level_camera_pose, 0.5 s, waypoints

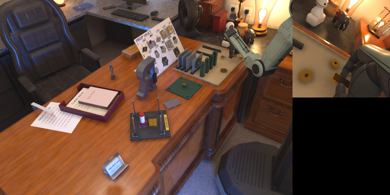R 567 950 1512, 0 100 0, 74 0 67, 5, tips 22 38 128, 24 72 131, 8 53 77, -13 50 69. Base. Camera 983, -5 65 76, 100 8 0
R642737628500600500574500567005t500500500i500500500m500500500r500500500 B500500500

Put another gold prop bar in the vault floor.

R641711628500600500574500567000t501508497i501492496m500500499r500500499
